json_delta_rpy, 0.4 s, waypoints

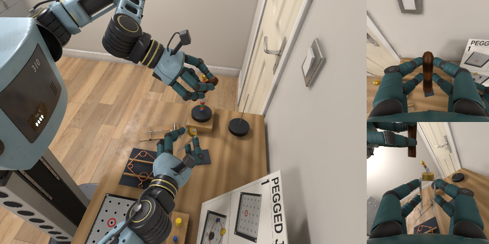R 464 -54 227, 30 94 -13, 80 -33 -50, 24, tips 19 -21 130, 19 20 130, -19 20 130, -19 -20 130. L 515 33 332, 83 -8 -55, -11 -99 -2, 14, tips 19 15 129, 19 -15 129, -19 -14 129, -19 14 129. Base. Camera 457 -400 699, 1 65 -76, 100 0 1

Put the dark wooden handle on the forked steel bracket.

{"right": {"position": {"x": -0.2, "y": -1.2, "z": 0.3}, "rotation": {"roll": 0.0, "pitch": 0.1, "yaw": 0.0}, "grip": 0.09, "thumb": {"thumb_x": 0.0, "thumb_y": 25.4, "thumb_z": -10.4}, "index": {"index_x": 0.0, "index_y": -41.3, "index_z": -27.6}, "middle": {"middle_x": 0.0, "middle_y": -41.5, "middle_z": -27.7}, "ring": {"ring_x": 0.0, "ring_y": 40.5, "ring_z": -25.0}}, "left": {"position": {"x": 3.7, "y": -86.7, "z": -8.2}, "rotation": {"roll": -2.0, "pitch": -7.5, "yaw": 0.7}, "grip": 0.00, "thumb": {"thumb_x": 0.0, "thumb_y": -25.8, "thumb_z": -13.9}, "index": {"index_x": 0.0, "index_y": 37.8, "index_z": -25.0}, "middle": {"middle_x": 0.0, "middle_y": 36.8, "middle_z": -24.1}, "ring": {"ring_x": 0.0, "ring_y": -36.4, "ring_z": -24.0}}, "base": {"forward": -0.1, "left": 0.1, "turn_left": 0.0}}
